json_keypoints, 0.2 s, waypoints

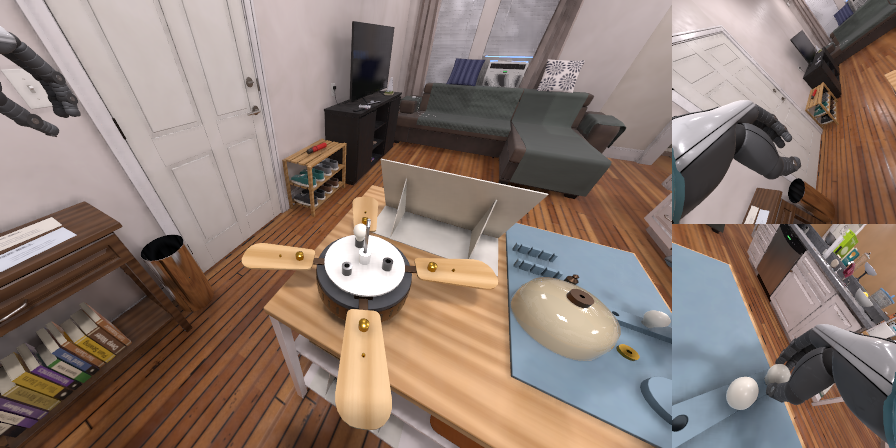R 412 -785 65, 0 -2 -100, 9 -100 2, 29, tips 15 23 125, 21 66 126, 4 67 125. L 507 388 466, 34 1 -94, -94 -5 -34, 26, tips 15 -26 124, 21 -68 125, 5 -68 125. Base. Head 0 39. Camera 174 0 545, 78 0 -63, 0 -100 0
{"right": {"points": [411.5, -782.9, 185.4, 409.5, -760.8, 65.0, 413.7, -809.6, 65.9], "thumb": [14.5, 22.9, 124.5], "index": [21.4, 66.5, 125.6], "middle": [3.9, 67.4, 124.9]}, "left": {"points": [466.2, 386.8, 578.2, 485.6, 387.1, 457.6, 529.1, 389.4, 473.5], "thumb": [15.1, -26.3, 124.2], "index": [21.4, -67.6, 125.0], "middle": [4.6, -67.9, 125.3]}, "base": [0.0, 0.0, 0.000], "head": [0.000, 0.681]}

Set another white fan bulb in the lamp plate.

{"right": {"points": [411.4, -782.9, 223.4, 409.3, -768.4, 103.1, 414.0, -801.9, 103.8], "thumb": [16.3, 34.6, 122.4], "index": [20.8, 58.4, 123.7], "middle": [4.1, 65.3, 124.4]}, "left": {"points": [465.9, 387.1, 578.6, 485.4, 387.4, 457.9, 528.7, 389.7, 473.8], "thumb": [14.9, -26.1, 124.2], "index": [21.4, -68.2, 125.0], "middle": [4.5, -67.4, 125.2]}, "head": [-0.001, 0.682]}
